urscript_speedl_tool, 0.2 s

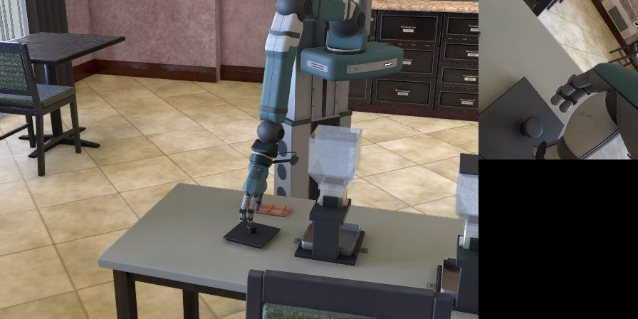R 31 789 1628, -11 99 12, -40 6 -92, 54, tips 15 12 124, 24 81 125, 6 81 125. Base. Camera 1585, 0 36 93, 100 1 0

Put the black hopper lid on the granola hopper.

speedl(in_tool([0.007, -0.001, 0.033, -0.05, -0.04, -0.04]), a=5)
rq_move(112)
set_thumb([0.000, 0.000, 0.000])
set_index([0.000, 0.000, 0.000])
set_middle([0.000, 0.000, 0.000])
set_base([0.000, 0.000, 0.00])
